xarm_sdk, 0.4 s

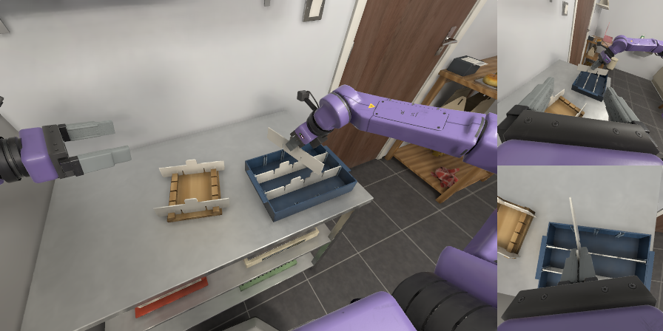R 546 -313 162, 45 19 -87, 38 -92 0, 7. L 500 120 338, 34 -91 -25, -93 -35 3, 94. Base. Camera 125 -26 604, 64 -22 -74, -32 -95 0
right.set_servo_cartesian([545.9, -312.5, 161.7, -179.7, -29.5, 22.2])
right.set_gripper_position(61)
left.set_servo_cartesian([499.9, 120.2, 337.6, 173.3, -75.1, -62.7])
left.set_gripper_position(850)
base.move(0.0, 0.0, 0.0)

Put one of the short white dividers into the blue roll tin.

right.set_servo_cartesian([533.3, -411.4, 141.7, -179.8, -29.4, 5.3])
right.set_gripper_position(0)
left.set_servo_cartesian([499.7, 120.1, 337.7, 173.4, -75.1, -62.8])
base.move(0.1, 0.0, 0.0)
